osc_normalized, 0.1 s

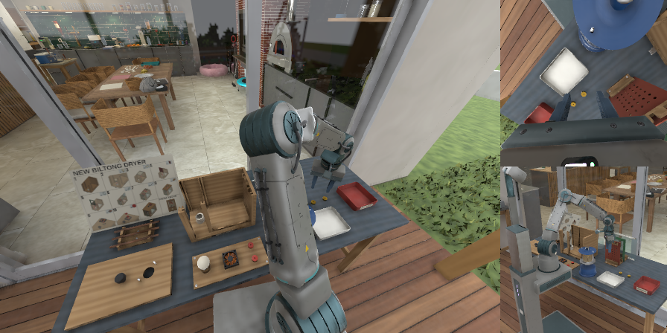R 434 -242 228, 1 -1 -100, 54 84 0, 49. Base. Camera 7 135 758, 75 -14 -65, -18 -98 0

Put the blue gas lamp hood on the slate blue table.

[-0.086, 0.126, 0.049, -0.005, 0.000, -0.214, 0.12, 0.000, 0.000, 0.000]
